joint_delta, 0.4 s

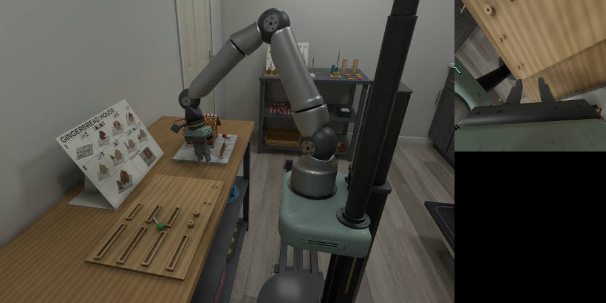R joints 36 25 33 116 -9 56 -61, 436 -43 114, -21 11 -97, 86 -45 -24, 33. Torso joints 520. Base. Camera 141 827 620, 20 -86 -47, -98 -22 -2

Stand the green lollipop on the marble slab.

R243548481461321561689500 B500500500
